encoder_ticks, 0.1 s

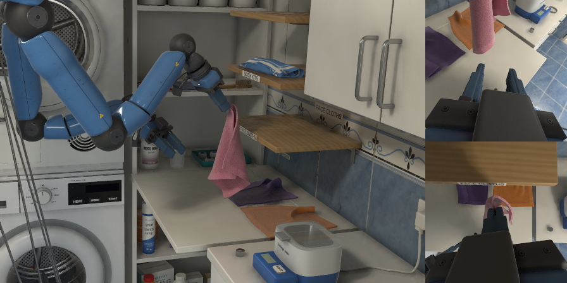R joints -16 27 113 -8 -104 1, 630 -91 349, 61 4 -79, 15 -99 7, 3. L joints -6 -3 111 42 -69 -53, 521 29 185, 49 -68 -55, -83 -56 -4, 42. Torso joints 804. Base. Camera -9 -1657 677, 35 90 -25, 94 -35 3
1869,2360,3336,1961,870,2064,3,1979,2019,3305,2528,1266,1448,42,804,0,0,2048

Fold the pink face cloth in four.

1854,2372,3316,1981,877,2068,5,1953,1984,3332,2475,1348,1532,39,804,0,0,2048
